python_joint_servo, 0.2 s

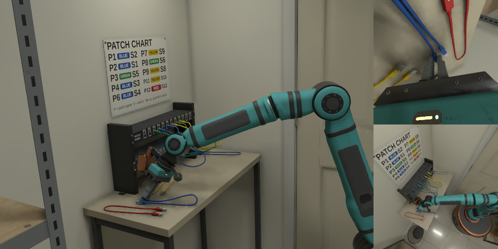R joints -29 13 97 18 37 15, 773 436 26, 39 43 -82, -13 90 41, 10. Camera -174 1374 599, 60 -76 -23, -79 -61 -6
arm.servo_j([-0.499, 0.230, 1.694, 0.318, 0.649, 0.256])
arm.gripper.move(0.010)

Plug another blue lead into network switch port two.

arm.servo_j([-0.449, 0.198, 1.807, 0.829, 0.489, -0.007])
arm.gripper.move(0.000)
